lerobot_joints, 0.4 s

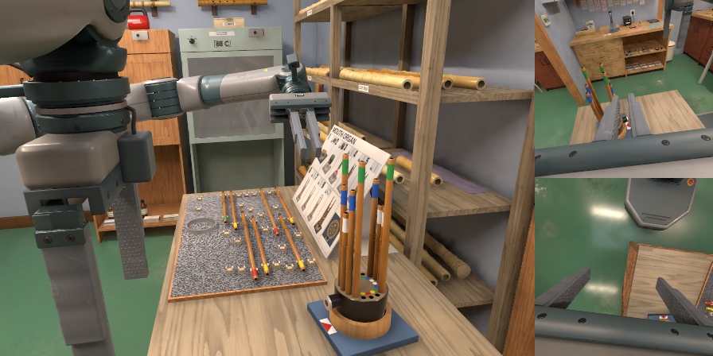R joints 112 50 -88 123 -68 97 -105, 468 -230 278, 0 0 -100, 0 100 0, 128. L joints 94 37 -87 60 -29 76 -75, 740 135 322, -6 -89 -44, -100 7 1, 17. Torso joints 617. Base. Camera 567 -526 489, 13 94 -31, 99 -14 -3
{"right_j1.pos": 111.6, "right_j2.pos": 49.7, "right_j3.pos": -88.3, "right_j4.pos": 123.5, "right_j5.pos": -68.3, "right_j6.pos": 97.1, "right_j7.pos": -104.6, "right_grip.pos": 100, "left_j1.pos": 94.1, "left_j2.pos": 36.8, "left_j3.pos": -86.6, "left_j4.pos": 60.3, "left_j5.pos": -29.4, "left_j6.pos": 75.7, "left_j7.pos": -74.6, "left_grip.pos": 13, "t1.pos": 616.7, "forward.pos": 0.0, "left.pos": 0.0, "turn_left.pos": 0.0}

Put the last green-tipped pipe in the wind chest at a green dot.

{"right_j1.pos": 111.5, "right_j2.pos": 49.6, "right_j3.pos": -88.3, "right_j4.pos": 123.5, "right_j5.pos": -68.3, "right_j6.pos": 97.1, "right_j7.pos": -104.6, "right_grip.pos": 100, "left_j1.pos": 102.0, "left_j2.pos": 46.1, "left_j3.pos": -96.5, "left_j4.pos": 71.8, "left_j5.pos": -41.9, "left_j6.pos": 78.6, "left_j7.pos": -69.7, "left_grip.pos": 13, "t1.pos": 617.3, "forward.pos": 0.0, "left.pos": -0.1, "turn_left.pos": 0.0}
